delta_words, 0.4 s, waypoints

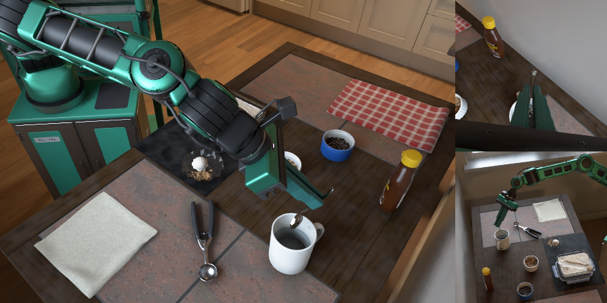R 158 531 407, 68 73 -3, -5 0 -100, 7. Camera 1506, 0 71 71, 100 0 0

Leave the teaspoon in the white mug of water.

R left 5 down 51 tipaway 0 close 7
